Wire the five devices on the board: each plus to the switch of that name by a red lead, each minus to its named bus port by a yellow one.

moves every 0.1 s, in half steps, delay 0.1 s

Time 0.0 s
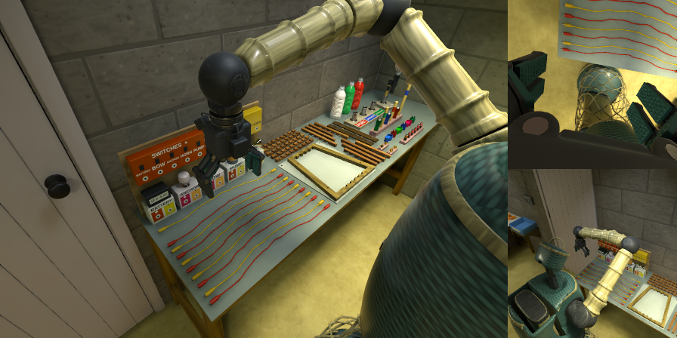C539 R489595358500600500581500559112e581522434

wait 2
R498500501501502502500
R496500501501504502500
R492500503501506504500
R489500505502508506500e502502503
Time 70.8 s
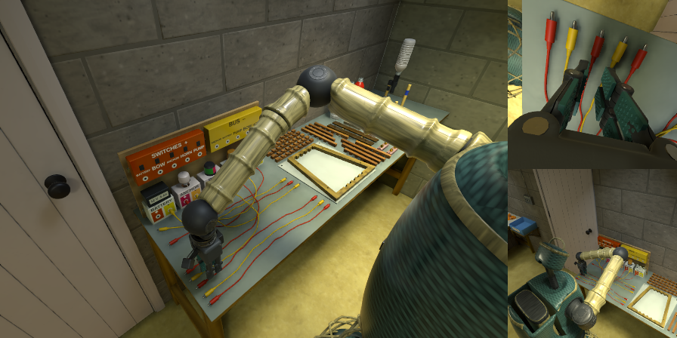C539 R470677353501600502432500573020e546568428

R510522493499502498500e499514503
R508528494e497522502
R502528499
R499522498
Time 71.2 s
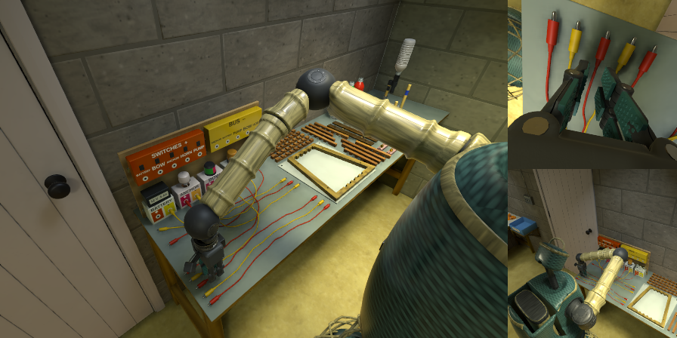C539 R471681352502600501433500574020e546571428

R501516497
R500508500
hold
R500504500
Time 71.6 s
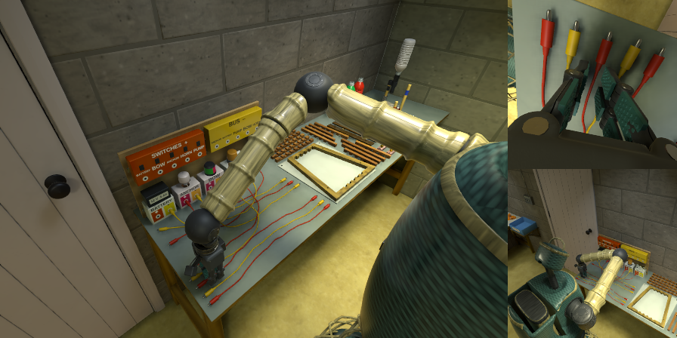C539 R471684351502600501433500574020e545572427

R500504500500500500480
hold
hold
hold
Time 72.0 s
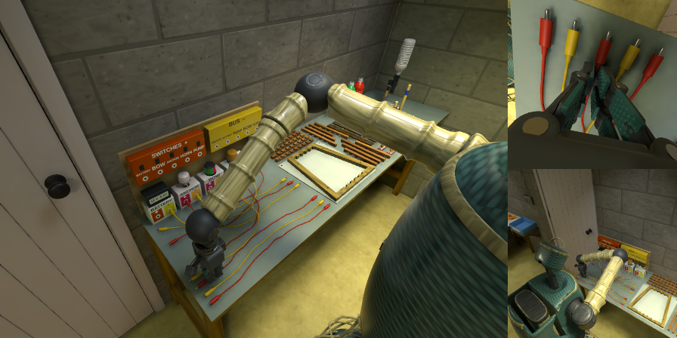C539 R471685352501600501433500574005e545572428

hold
hold
R502480499500502500500
R502458503500506500500e512476506
R500432514500520500500e522462514
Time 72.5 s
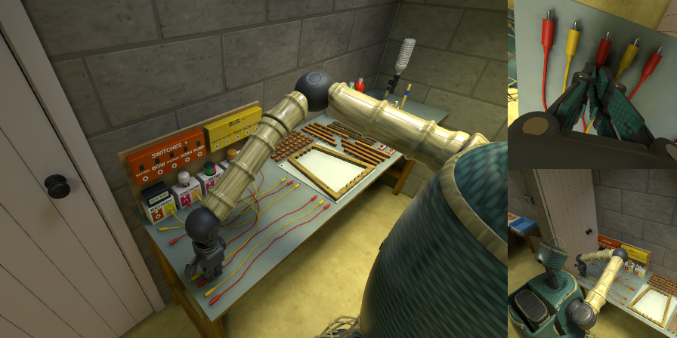C539 R471682352501600501433500575005e545571428

R502414528500536500500e531446517
R503398539502552499500e541432520
R506392544499564498500e544432518
R505394553499568498500e550430519
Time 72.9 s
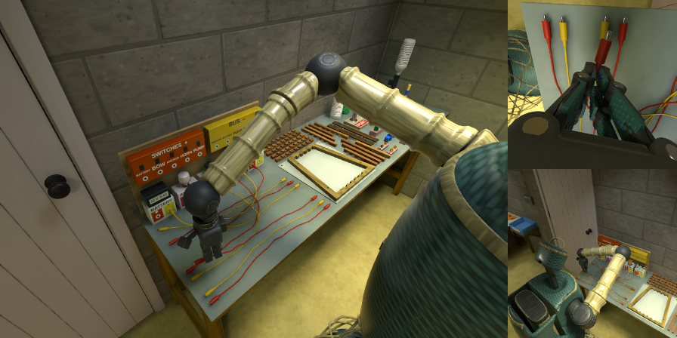C539 R471663358501600501459500591005e552560431

R506404561499568498500e551434518
R506426579501568497500e555446523
R508454596502564499500e556466529
R508494611500554500500e554490536
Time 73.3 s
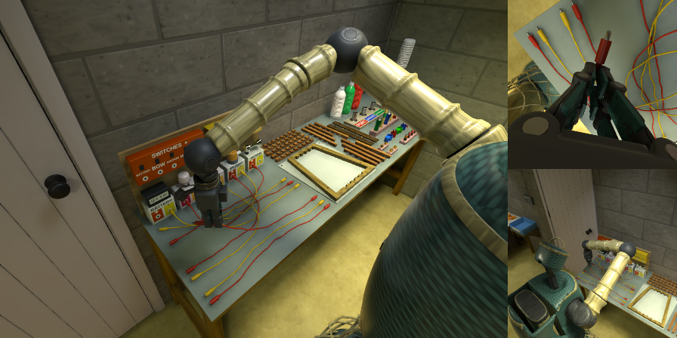C539 R473644373502600500509500600005e563546436

R509526615500544500500e546510539
R509542615500536500500e538522537
R508548614502532499500e534526535
R507552612502532499500e529530531
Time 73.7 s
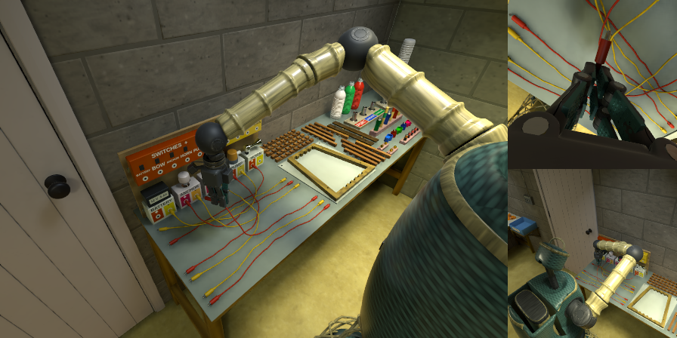C539 R474650398502600498540501592005e574547444

R506556608502532499500e525534529
R499566600501534502500e513540523
R492576588501534502500e502548518
R487578565503528501500e490550510
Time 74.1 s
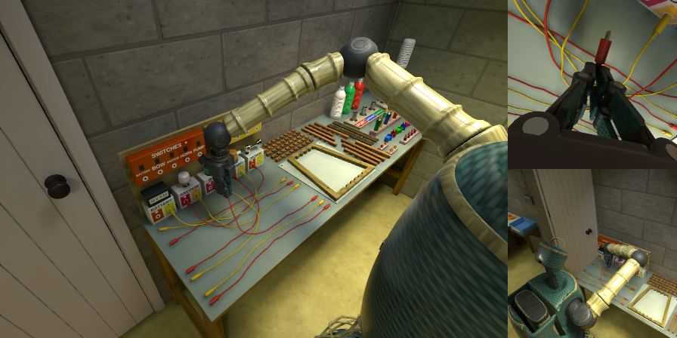C539 R475663421502600498562501579005e579555451

R482572544502522499500
R484556526503516501500
R486538512501510502500
R493518505
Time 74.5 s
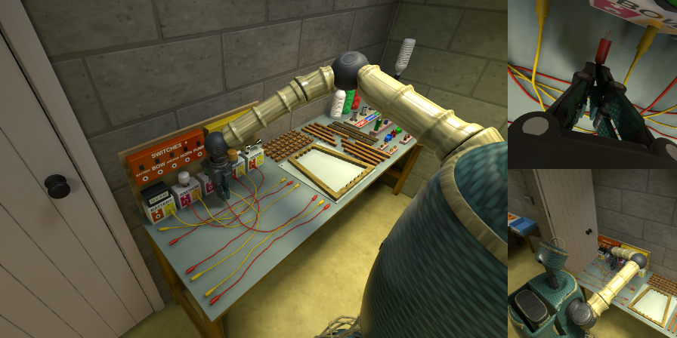C539 R471677430502600498573500568005e576565452

hold
hold
hold
hold
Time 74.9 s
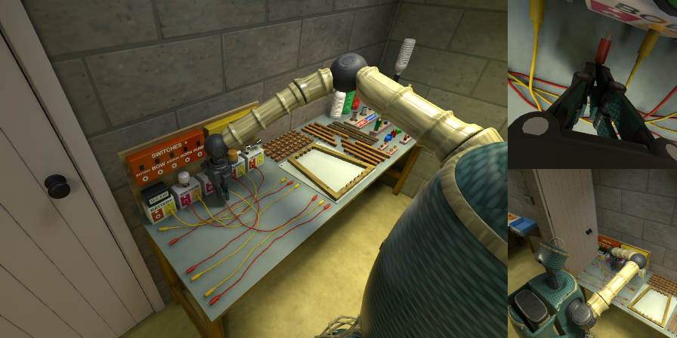C539 R471678430502600498574500567005e575566452

R491498504
R481498508
R482498510
R486500512e494510499
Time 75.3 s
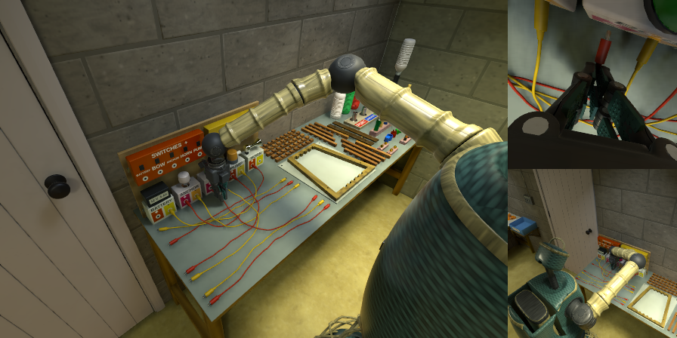C539 R468678431502600498574500567005e573567451

R489500512e496512501
R489500515e494510499
R484500519e493508497
R483500521e493508497
